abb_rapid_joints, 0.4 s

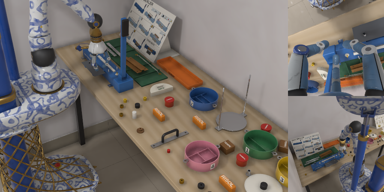R joints -81 9 -85 140 15 39 -56, 337 -3 146, 1 0 -100, 76 65 1, 36, tips 0 -26 147, 22 13 147, -22 13 147. Torso joints 531. Base. Camera -403 -1682 1245, 42 70 -58, 86 -52 0
MoveAbsJ [-80.6,9.1,-84.8,140.2,14.6,39.2,-55.8], vmax, fine, tool0;
g_MoveTo 35.7;
Set_thumb [0.0,-26.0,146.6];
Set_index [22.4,13.0,146.5];
Set_middle [-22.0,13.1,147.0];
Set_torso [530.9];
Set_base [0.0,0.0,0.0];

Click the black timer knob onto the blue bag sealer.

MoveAbsJ [-73.1,8.2,-83.0,140.1,13.3,39.0,-60.7], vmax, fine, tool0;
Set_thumb [0.0,-25.3,146.6];
Set_index [22.1,13.1,146.6];
Set_middle [-22.1,13.1,146.9];
